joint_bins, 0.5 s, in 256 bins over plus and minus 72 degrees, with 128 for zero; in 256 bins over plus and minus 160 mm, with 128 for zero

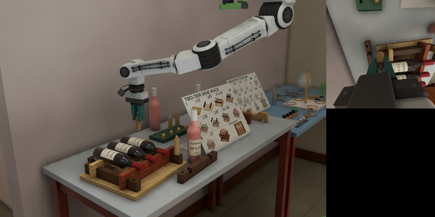R joints -76 68 86 55 -69 -80 101, 766 404 171, 0 1 -100, -99 -14 0, 21. Torso joints 601. Base. Camera -284 1385 619, 65 -71 -27, -74 -67 -3

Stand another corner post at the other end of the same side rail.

131 125 126 112 128 133 144 1 128 128 128 128
